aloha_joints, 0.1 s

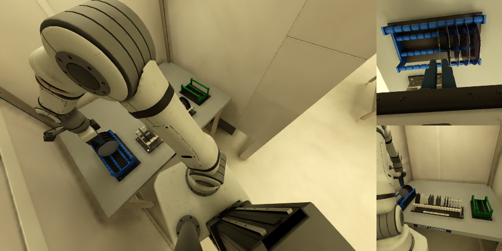R joints -47 21 108 0 51 -62, 397 356 165, 0 0 -100, 95 32 0, 8. Torso joints 484. Camera -15 118 682, 48 -25 -84, -46 -89 0
[-0.813, 0.372, 1.885, -0.004, 0.887, -1.076, 0.07, 0.484]

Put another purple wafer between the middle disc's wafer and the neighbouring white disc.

[-0.820, 0.419, 1.905, -0.002, 0.817, -1.090, 0.08, 0.484]
